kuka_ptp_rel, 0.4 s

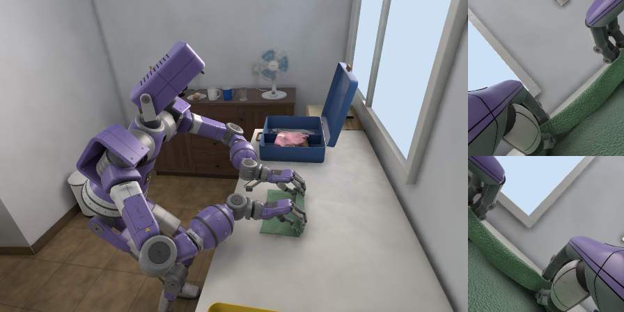R joints 78 40 -67 108 -20 -55 73, 641 -96 29, 68 1 -73, 72 18 67, 5, tips 17 39 123, 21 58 125, 4 58 125, -13 53 121. L joints 87 37 -79 107 -20 -63 81, 639 68 29, 68 1 -73, -72 17 -67, 4, tips 15 -38 123, 20 -58 126, 4 -56 126, -12 -50 122. Torso joints 339. Base. Camera 631 -801 690, -24 84 -49, 97 23 -7

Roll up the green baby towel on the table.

R: PTP_REL {A1 -0.97, A2 0.03, A3 0.01, A4 -0.28, A5 -2.58, A6 0.91, A7 1.36}
R: GRIP(0.0)
L: PTP_REL {A1 -0.93, A2 0.12, A3 -0.23, A4 -0.06, A5 -2.61, A6 0.25, A7 1.25}
L: GRIP(0.0)
